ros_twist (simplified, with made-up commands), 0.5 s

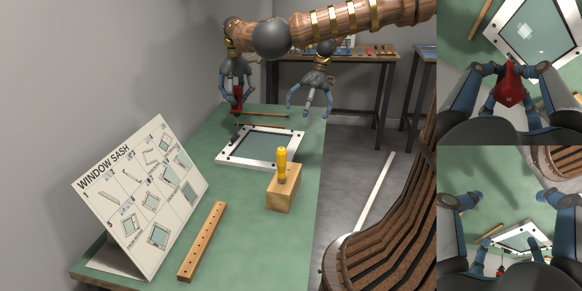R 407 -311 79, 23 20 -95, 6 97 22, 149, tips 0 -84 179, 85 0 179, 0 84 179, -84 0 179. L 695 -125 193, -1 0 -100, -99 17 1, 35, tips 0 26 178, 27 0 178, 0 -28 178, -27 0 177. Base. Camera 442 1147 653, 23 -86 -46, -97 -23 -6

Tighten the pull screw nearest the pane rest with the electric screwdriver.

right_twist: {linear: {x: 0.000, y: 0.000, z: 0.000}, angular: {x: 0.00, y: 0.00, z: 0.00}}
right_gripper: {position: 0.149}
right_thumb: {thumb_x: 0.000, thumb_y: 0.000, thumb_z: 0.000}
right_index: {index_x: 0.000, index_y: 0.000, index_z: 0.000}
right_middle: {middle_x: 0.000, middle_y: 0.000, middle_z: 0.000}
right_ring: {ring_x: 0.000, ring_y: 0.000, ring_z: 0.000}
left_twist: {linear: {x: 0.000, y: 0.000, z: 0.000}, angular: {x: 0.00, y: 0.00, z: 0.00}}
left_gripper: {position: 0.020}
left_thumb: {thumb_x: 0.000, thumb_y: 0.000, thumb_z: 0.000}
left_index: {index_x: 0.000, index_y: 0.002, index_z: 0.002}
left_middle: {middle_x: 0.000, middle_y: 0.000, middle_z: 0.000}
left_ring: {ring_x: 0.000, ring_y: -0.002, ring_z: 0.002}
cmd_vel: {linear: {x: 0.000, y: 0.000}, angular: {z: 0.000}}
